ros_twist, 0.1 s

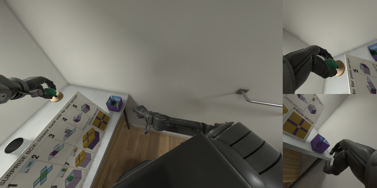R 431 -140 97, 47 17 -87, 81 30 50, 11, tips 14 23 90, 14 56 92, 5 36 62, -8 34 56, -18 33 50. L 540 200 363, 23 0 -97, -95 22 -22, 29, tips 13 -18 104, 20 -59 105, 6 -60 105, -8 -35 47, -19 -35 43. Base. Head -26 49. Camera 122 -33 666, 59 -29 -75, -44 -90 0

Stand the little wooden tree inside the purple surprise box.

right_twist: {linear: {x: 0.000, y: -0.004, z: -0.001}, angular: {x: 0.00, y: 0.00, z: 0.00}}
right_gripper: {position: 0.011}
right_thumb: {thumb_x: 0.000, thumb_y: 0.000, thumb_z: 0.000}
right_index: {index_x: 0.000, index_y: 0.000, index_z: 0.000}
right_middle: {middle_x: 0.000, middle_y: 0.000, middle_z: 0.000}
right_ring: {ring_x: 0.000, ring_y: 0.000, ring_z: 0.000}
right_little: {little_x: 0.000, little_y: 0.000, little_z: 0.000}
left_twist: {linear: {x: 0.061, y: -0.256, z: -0.084}, angular: {x: 0.09, y: 0.29, z: 0.05}}
left_gripper: {position: 0.014}
left_thumb: {thumb_x: 0.000, thumb_y: 0.000, thumb_z: 0.000}
left_index: {index_x: 0.000, index_y: 0.000, index_z: 0.000}
left_middle: {middle_x: 0.000, middle_y: 0.000, middle_z: 0.000}
left_ring: {ring_x: 0.000, ring_y: 0.000, ring_z: 0.000}
left_little: {little_x: 0.000, little_y: 0.000, little_z: 0.000}
cmd_vel: {linear: {x: 0.000, y: 0.000}, angular: {z: 0.00}}
head: {pan: 0.00, tilt: 0.00}
